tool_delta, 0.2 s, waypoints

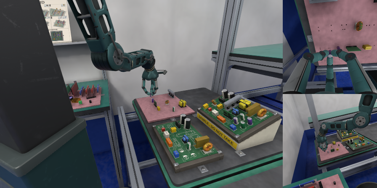R 39 324 756, 0 100 0, -33 0 -94, 8, tips 0 -12 152, 11 6 152, -11 6 152. Base. Camera 334, -3 40 92, 100 6 0

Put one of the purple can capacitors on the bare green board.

R513524482500500500492t500508496i489493494m510494495 B500500500
